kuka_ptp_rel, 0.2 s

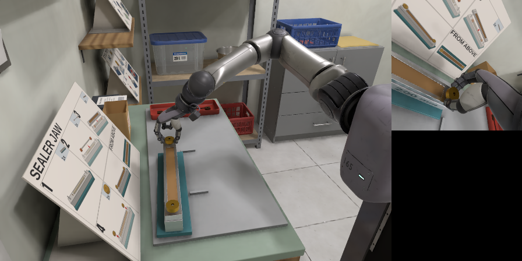R joints 149 72 25 115 67 57 -114, 496 -315 90, 0 1 -100, 94 -34 -1, 26, tips 13 20 105, 20 59 105, 5 58 105, -8 34 55. Torso joints 706. Base. Camera 525 413 544, -13 -85 -51, -99 16 -1

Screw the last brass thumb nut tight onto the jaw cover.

PTP_REL {A1 -2.99, A2 -5.42, A3 1.46, A4 -0.28, A5 -0.74, A6 5.86, A7 15.66}
GRIP(23.4)
SET_thumb({thumb_x 0.5, thumb_y 1.9, thumb_z -0.9})
SET_index({index_x 0.0, index_y 1.1, index_z 0.5})
